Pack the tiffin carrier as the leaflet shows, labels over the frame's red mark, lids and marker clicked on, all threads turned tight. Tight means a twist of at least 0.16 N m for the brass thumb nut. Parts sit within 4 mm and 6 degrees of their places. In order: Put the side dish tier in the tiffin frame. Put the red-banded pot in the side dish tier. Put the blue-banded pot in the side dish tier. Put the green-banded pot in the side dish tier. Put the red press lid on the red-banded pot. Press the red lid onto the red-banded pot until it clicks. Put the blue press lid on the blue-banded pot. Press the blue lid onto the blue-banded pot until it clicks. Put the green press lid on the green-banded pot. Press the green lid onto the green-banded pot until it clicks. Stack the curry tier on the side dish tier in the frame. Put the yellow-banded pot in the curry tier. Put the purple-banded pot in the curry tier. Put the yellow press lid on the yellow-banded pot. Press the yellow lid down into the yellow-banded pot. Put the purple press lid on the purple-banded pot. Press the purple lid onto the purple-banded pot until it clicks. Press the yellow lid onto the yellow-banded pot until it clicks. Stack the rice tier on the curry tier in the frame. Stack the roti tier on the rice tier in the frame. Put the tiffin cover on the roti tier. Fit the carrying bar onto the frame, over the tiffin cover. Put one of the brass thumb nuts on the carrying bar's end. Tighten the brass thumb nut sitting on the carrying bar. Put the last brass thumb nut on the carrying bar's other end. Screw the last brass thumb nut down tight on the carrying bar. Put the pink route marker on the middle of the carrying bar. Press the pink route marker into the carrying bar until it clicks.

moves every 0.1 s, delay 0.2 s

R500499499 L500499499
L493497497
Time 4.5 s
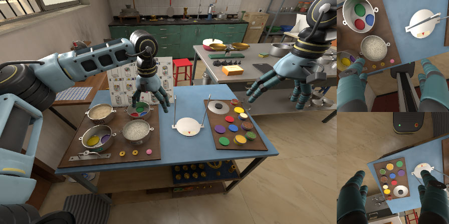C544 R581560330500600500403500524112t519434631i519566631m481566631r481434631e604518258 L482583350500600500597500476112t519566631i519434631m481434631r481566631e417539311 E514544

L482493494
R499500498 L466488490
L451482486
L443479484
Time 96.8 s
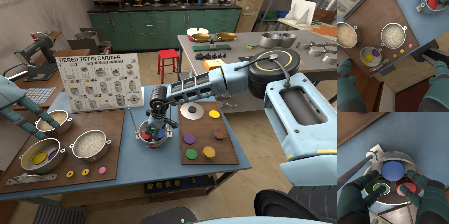C548 R486628337487599507455500411058t519463631i519538631m481526629r481474630e561541318 L405570307500600500588500453112t519586619i519413618m481415619r481586619e377540241 E485548

R501494499m500508501
R501491500r500498500
R501489500m500501500
R501492499t500512500i500488500m500488500r500512500
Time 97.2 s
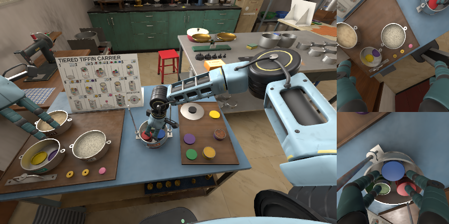C548 R486627337487599507455500411054t519465631i519535631m481535631r481466631e561541318 L405570307500600500588500453112t519586619i519413618m481415619r481586619e377540241 E485548

R503496497m500488500r500512500
Rt500512500i500488500m500488500r500512500
R503501498t500511500i500488500m500488500r500512500
Rt500505500i500493500m500488500r500505500
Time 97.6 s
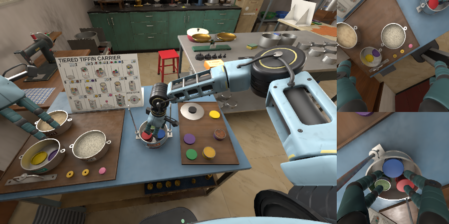C548 R486625337487599507455500411043t519471631i519530631m481532631r481470631e562539317 L405570307500600500588500453112t519586619i519413618m481415619r481586619e377540241 E485548

R501502498t500505500i500495500m500495500r500506500
Rt500501500i500499500m500498500r500501500
R501501499t500504499i500495498m500496498r500507498
R501502499t500501500i500498500m500497500r500502500
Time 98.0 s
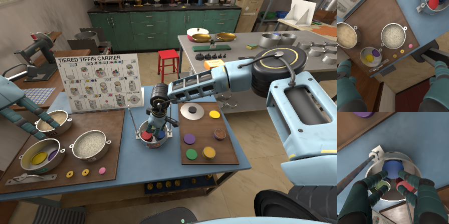C548 R486625337487599507455500411019t519483631i519518631m481518631r481482631e562539317 L405570307500600500588500453112t519586619i519413618m481415619r481586619e377540241 E485548

R501505499t500503499i500495498m500495498r500505498
R501507499t500506498i500491497m500490497r500509497
R501508500t500501500i500499500m500499500r500502500
R501508499t500503499i500496499m500496499r500504499
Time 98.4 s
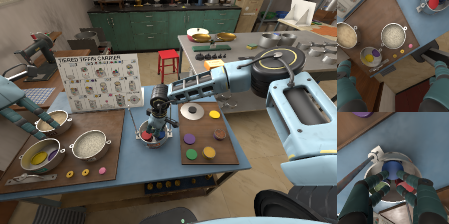C548 R486626336487599507455500411013t519485631i519515630m481515630r481486631e562540318 L405570307500600500588500453112t519586619i519413618m481415619r481586619e377540241 E485548

Rt500503500i500496500m500496499r500504499
Rt500502500i500498500m500497499r500503499
Ri500499500m500499500r500501500
Rt500500501i500502501m500502501r500497501
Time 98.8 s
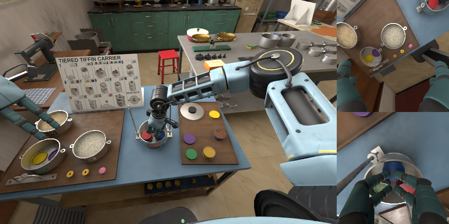C548 R486627337487599507455501411006t519488629i519510629m481509629r481492629e561541318 L405570307500600500588500453112t519586619i519413618m481415619r481586619e376540241 E485548

Rt500499501i500503501m500503501r500496501
R499498498t500497501i500505501m500505501r500495501
R497485496t500489502i500513503m500513502r500487502
R496465496t500481502i500522503m500521502r500479502
R497443496t500480501i500522501m500521501r500478501e507472494
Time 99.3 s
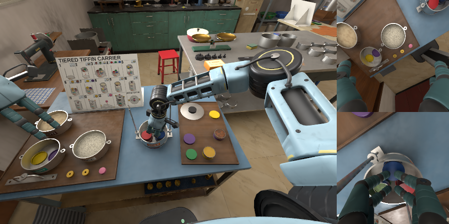C548 R486626336488599507455500410009t519486630i519511629m481512630r481488630e561540318 L405570307500600500588500453112t519586619i519413618m481415619r481586619e376540241 E485548

R498429496t500487500i500515500m500515500
R499423497
R500422499
R501422500
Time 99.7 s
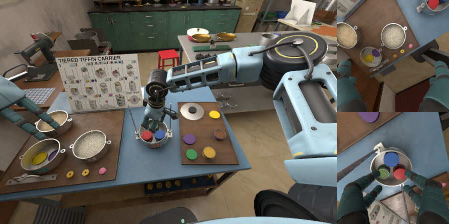C548 R485608335487599507455500411051t519466631i519533631m481533631r481467631e564533316 L405570307500600500588500453112t519586619i519413618m481415619r481586619e376540241 E485548

R501428500499497499500t500498500i500503500m500503500r500498500
R502438499499493500500m500502500r500498500
R507457497500490500500i500502500
R517479494500488500500
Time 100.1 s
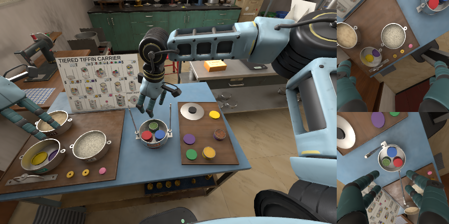C548 R485582335487599507457500410055t519464631i519536631m481536631r481464631e566523312 L405570307500600500588500453112t519586619i519413618m481415619r481586619e376540241 E485548

R529495487500485499500
R540500477500482499500
R544501471500480499500
R542502470499481499500e540507486
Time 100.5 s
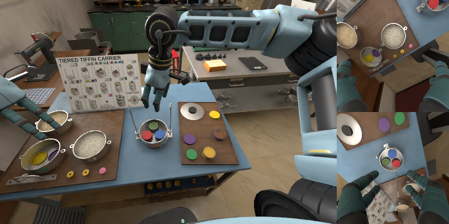C548 R489574334486599505469500405057t519463631i519537631m481536631r481463631e571521310 L405570307500600500588500453112t519586619i519413618m481415619r481586619e377540241 E485548

R535510474499482499500e534509488
R529523478499482499500
R527538480499480499500
R530551478499476499500
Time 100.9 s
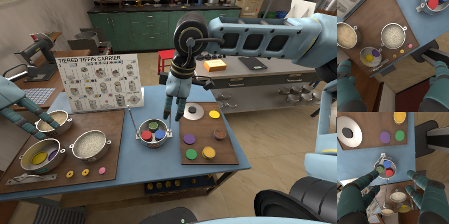C548 R504576323485599502494501400057t519463631i519537631m481536631r481463631e585524306 L405570307500600500588500453112t519586619i519413618m481415619r481586619e376540241 E485548

R532560477500473499500
R531567477500471499500
R526568480500471499500e517527494
R519568484500472499500
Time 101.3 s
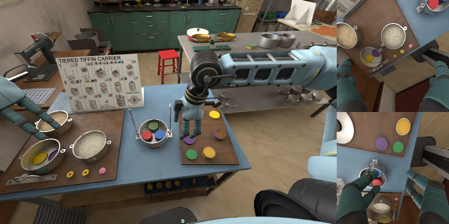C548 R515595316486599497523501403057t519463631i519537631m481536631r481463631e596533303 L405570307500600500588500453112t519586619i519413618m481415619r481586619e376540241 E485548

R513559488500476499500
R509546492500481500500
R506529495500488500500
R504515497
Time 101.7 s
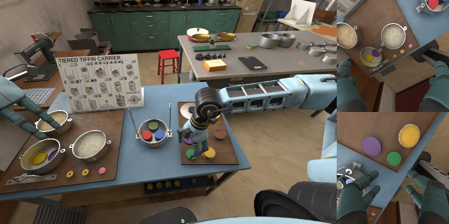C548 R521617311489599493553500415057t519463631i519537631m481536631r481463631e600542302 L405570307500600500588500453112t519586619i519413618m481415619r481586619e376540241 E485548

hold
hold
hold
hold
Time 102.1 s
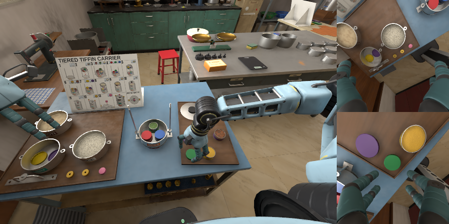C548 R522623310490599492559500420057t519463631i519537631m481536631r481463631e600545302 L405570307500600500588500453112t519586619i519413618m481415619r481586619e376540241 E485548

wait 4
R500513500
R501526500
R501533500
R501531499
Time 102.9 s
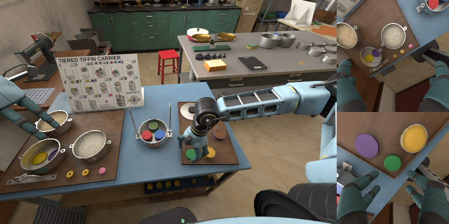C548 R522625310490599492559500419057t519463631i519537631m481536631r481463631e599545303 L405570307500600500588500453112t519586619i519413618m481415619r481586619e376540241 E485548

R501524499e492505506
R501516499e495503504
R500508499
hold
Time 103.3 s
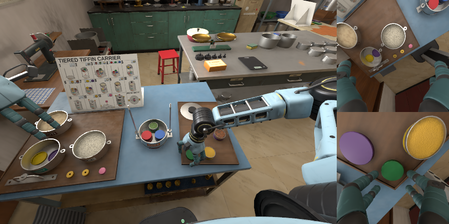C548 R522636310490599492559499420057t519463631i519537631m481536631r481463631e597549305 L405570307500600500588500453112t519586619i519413618m481415619r481586619e376540241 E485548

hold
R500501500t500506500i500494500m500494500r500506500
Rt500512500i500488500m500488500r500512500
Rt500512500i500488500m500488500r500512500
Rt500511500i500489500m500494500r500507500
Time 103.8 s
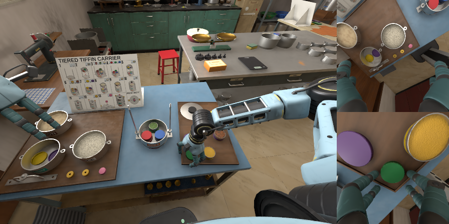C548 R522637310490599492559500419056t519464631i519536631m481536631r481464631e596549305 L405570307500600500588500453112t519586619i519413618m481415619r481586619e376540241 E485548

Rt500502499i500494499m500497499r500504499
Rt500505498i500488497m500492498r500510497
Rt500508498i500483496m500488497r500514496
Rt500509498
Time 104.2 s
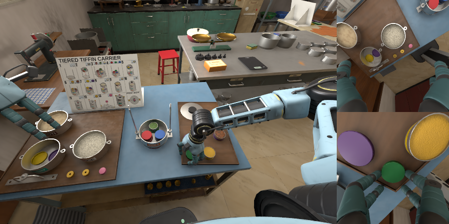C548 R522637311490599492559500420046t519470632i519532632m481526631r481472632e596549305 L405570307500600500588500453112t519586619i519413618m481415619r481586619e376540241 E485548

R501498499t500512498i500482496m500491498r500511497
R501495499
R501491499t500512498
R501488499
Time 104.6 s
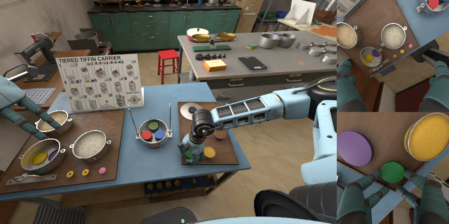C548 R522637310490599492559500419044t519470631i519530631m481514628r481486628e596549305 L405570307500600500588500453112t519586619i519413618m481415619r481586619e376540241 E485548

hold
R500495499
hold
hold
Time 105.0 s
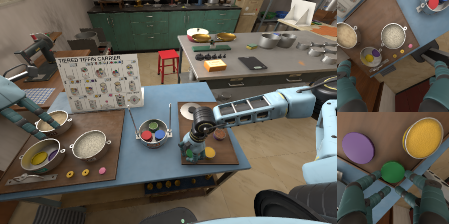C548 R522634310490599492559500419044t519470631i519530631m481512628r481488627e597548304 L405570307500600500588500453112t519586619i519413618m481415619r481586619e376540241 E485548

hold
R500486500500497500500
R499470500500493500500
R497451502500488500500
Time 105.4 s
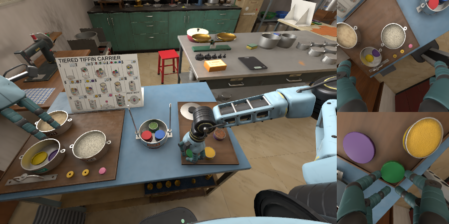C548 R522633310490599492559500420044t519470631i519530631m481512628r481488627e597548304 L405570307500600500588500453112t519586619i519413618m481415619r481586619e376540241 E485548

R494439504500485500500
R490432508500483500500e495474500
R486430510499482500500e487472504
R481431514499482500500e480472508
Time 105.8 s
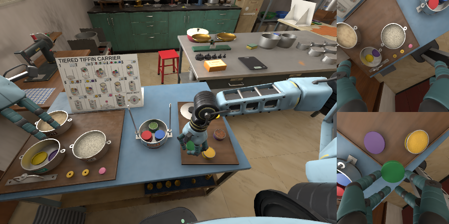C548 R521616312490599491570500429044t519470631i519530631m481512628r481488627e599544303 L405570307500600500588500453112t519586619i519413618m481415619r481586619e376540241 E485548

R476433518499481500500e474473511
R472436521499481500500e467474513
R467439524499481500500
R460448529500482501500
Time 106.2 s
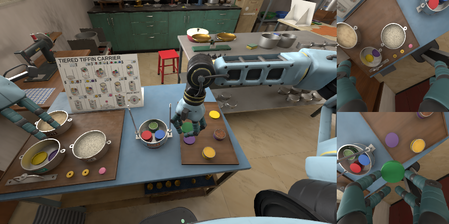C548 R514592317493599489584500446044t519470631i519530631m481512628r481488627e594534305 L405570307500600500588500453112t519586619i519413618m481415619r481586619e376540241 E485548

R454460534500482501500
R451476537500483501500
R452491537500484500500
R459507531500486500500
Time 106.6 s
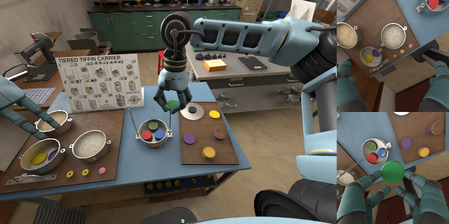C548 R500575328495599487594500465044t519470631i519530631m481512628r481488627e578526310 L405570307500600500588500453112t519586619i519413618m481415619r481586619e376540241 E485548

R468520524501487501500
R476537518501487501500
R482551514501485501500
R487564510501484501500e479528507
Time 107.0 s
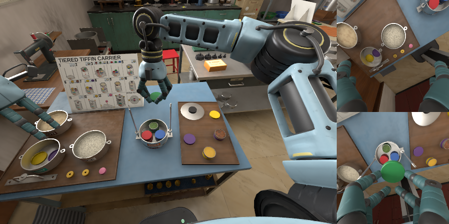C548 R487578339498599485598499482044t519470631i519530631m481512628r481488627e559528315 L405570307500600500588500453112t519586619i519413618m481415619r481586619e377540241 E485548

R492570506501483501500
R497571503501487501500
R500567500
R501555499501497501500
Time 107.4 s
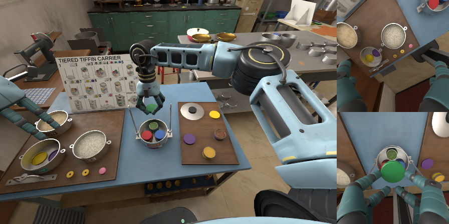C548 R482600342501599484600499502044t519470631i519530631m481512628r481488627e551537317 L405570307500600500588500453112t519586619i519413618m481415619r481586619e377540241 E485548

R502541499
R501524499
hold
hold
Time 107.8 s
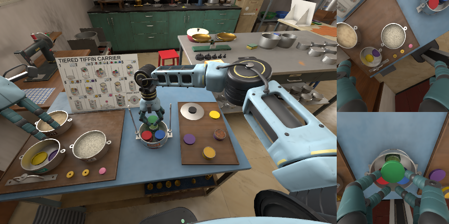C548 R482618343501599485600500506044t519470631i519530631m481512628r481488627e549547318 L405570307500600500588500453112t519586619i519413618m481415619r481586619e377540241 E485548

hold
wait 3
R502499499
hold
hold
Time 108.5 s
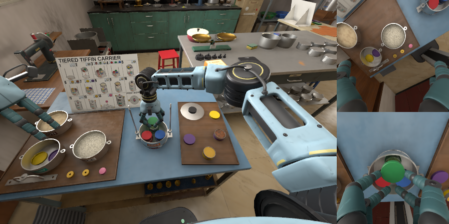C548 R481620343501599485600500506044t519470631i519530631m481512628r481488627e549548318 L405570307500600500588500453112t519586619i519413618m481415619r481586619e377540241 E485548

hold
R502509499
R502517499
R502520499
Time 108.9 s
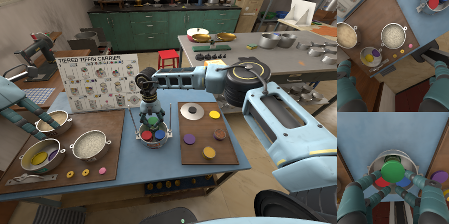C548 R482620343501599485600500506044t519470631i519530631m481512628r481488627e549548318 L405570307500600500588500453112t519586619i519413618m481415619r481586619e377540241 E485548

R502516499
R501512499
R501509499
R501505499
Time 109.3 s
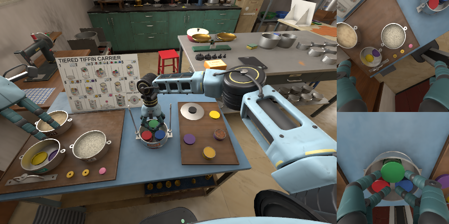C548 R482626342501599485600500506044t519470631i519530631m481512628r481488627e548551318 L405570307500600500588500453112t519586619i519413618m481415619r481586619e377540241 E485548

hold
hold
hold
hold
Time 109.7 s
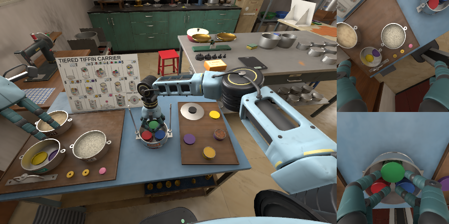C548 R482628342501599485600500506044t519470631i519530631m481512628r481488627e548552318 L405570307500600500588500453112t519586619i519413618m481415619r481586619e377540241 E485548

R501500499t500506499i500491498
R501501499t500499500i500499500
Rt500498500i500502500m500502500r500498500
Rt500496500i500504500m500505500r500495500
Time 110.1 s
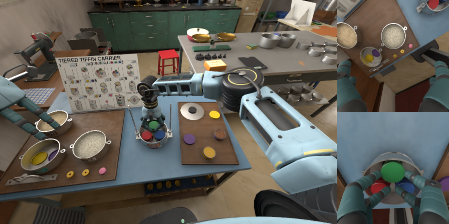C548 R482628342501599485600500506045t519470631i519531631m481512628r481488627e548552318 L405570307500600500588500453112t519586619i519413618m481415619r481586619e377540241 E485548

Rt500493500i500508500m500516502r500484502
Rt500493500m500519503r500482503
Rt500499500i500501500m500516502r500484503
R502499499t500502500i500498500m500514502r500490502
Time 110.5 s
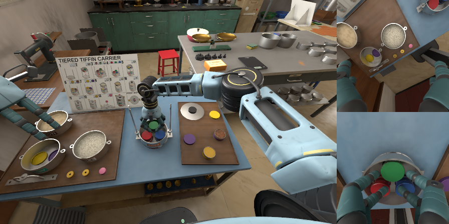C548 R482628342501599485600500506056t519464631i519536631m481520629r481479628e548552318 L405570307500600500588500453112t519586619i519413618m481415619r481586619e377540241 E485548

R502496499t500503500i500497500m500512501r500494501
R502492500m500510501r500496501
R501490500m500505501
R501490499t500506500i500494500m500494500r500506500
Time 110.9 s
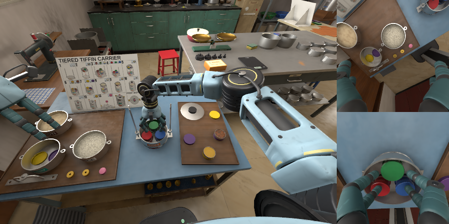C548 R482628342501599485600500506056t519464631i519536631m481536631r481467631e548552318 L405570307500600500588500453112t519586619i519413618m481415619r481586619e377540241 E485548

Rt500512500i500488500m500488500r500512500
R501497500t500512500i500488500m500488500r500512500
R501500500t500512500i500488500m500488500r500512500
R501501500t500510500i500488500m500488500r500510500
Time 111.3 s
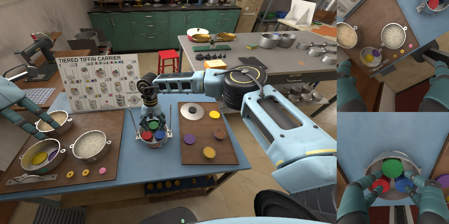C548 R482625342501599485600500506040t519473631i519529631m481531631r481472631e549551318 L405570307500600500588500453112t519586619i519413618m481415619r481586619e377540241 E485548

Rt500505500i500495500m500489500r500505500
R501501499t500504500i500495500m500494500r500504500
R501501499t500501499i500498499m500498499
R501502499t500505499i500492498m500495498r500507498
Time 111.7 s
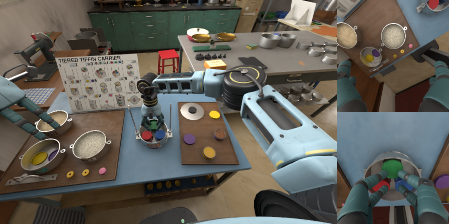C548 R482625343501599485600500506019t519483631i519518631m481518631r481483631e548551318 L405570307500600500588500453112t519586619i519413618m481415619r481586619e377540241 E485548

R501504499t500500501i500499500m500499500r500501500
R501506499t500503500i500495499m500495499r500504499
R501507500t500499501i500502501m500500501r500498501
R502509499
